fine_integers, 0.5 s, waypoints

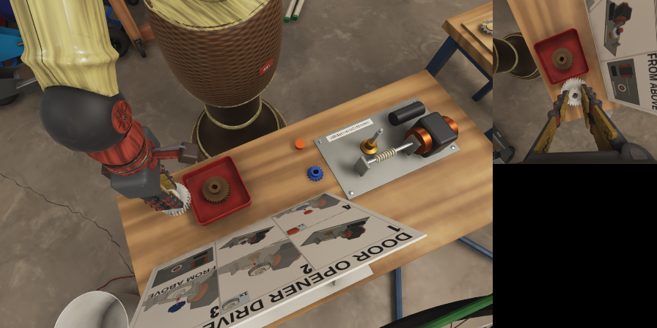R 356 -457 122, 1 -2 -100, 77 -64 2, 26. Camera 601 -447 643, -31 24 -92, 73 68 -7
35603,-45737,12241,28289,13263,-22,2598

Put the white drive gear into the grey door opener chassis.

42524,-32996,15669,26516,16641,70,0
